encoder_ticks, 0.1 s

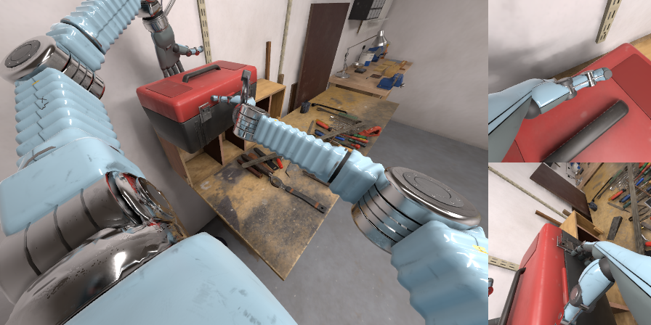R joints 86 -12 -68 67 14 -42 172, 429 483 445, -20 98 1, 90 19 -39, 108, tips 13 20 125, 29 182 112, 4 194 116, -14 184 111, -40 174 81. L joints 15 99 10 64 92 -96 78, 398 616 487, 34 -69 -64, -13 -71 69, 103, tips 110 -75 71, 31 -191 105, 10 -198 113, -11 -190 106, -42 -180 69. Torso joints 573. Camera 75 60 685, 51 49 -71, 70 -72 0
3031,1911,1270,2815,2208,1572,4010,108,13,20,125,29,182,112,4,194,116,-14,184,111,-40,174,81,2217,3178,2163,2778,3090,953,2936,103,110,-75,71,31,-191,105,10,-198,113,-11,-190,106,-42,-180,69,573

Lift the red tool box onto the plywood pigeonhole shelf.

3021,1882,1274,2792,2183,1576,4015,108,16,23,126,30,183,111,6,187,121,-14,184,111,-40,174,81,2166,3160,2223,2802,3107,952,2951,88,110,-74,70,35,-179,116,11,-185,123,-9,-178,116,-36,-175,79,575
